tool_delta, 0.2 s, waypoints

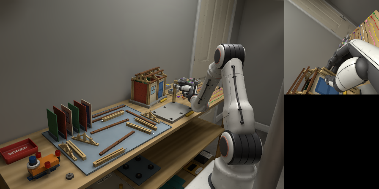R 256 460 1392, -72 -2 69, 69 1 72, 12, tips 21 50 176, 33 83 178, 8 84 177, -15 61 79, -31 60 72. Base. Camera 616, 1 36 93, 100 -4 0

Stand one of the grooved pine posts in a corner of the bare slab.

R497501499499501501488t503524491i498488495m499487494r500500499l501500500 B500500500
